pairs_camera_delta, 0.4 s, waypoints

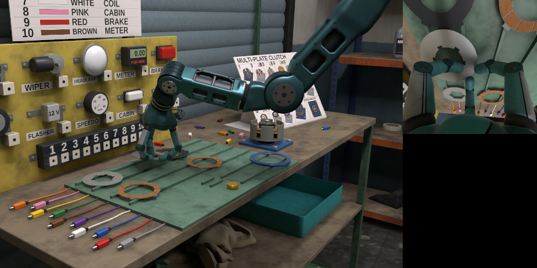R -125 71 1180, -12 97 22, 41 25 -88, 22, tips 0 -22 137, 16 9 136, -16 9 136. Base. Camera 414, 1 -97 -26

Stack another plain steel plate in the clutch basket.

position x=+122 y=-58 z=+85 rotation rx=-0.3 ry=+19.3 rz=+4.8 grip=-15 thumb thumb_x=+0 thumb_y=+4 thumb_z=-3 index index_x=-2 index_y=-3 index_z=-2 middle middle_x=+3 middle_y=-4 middle_z=-3
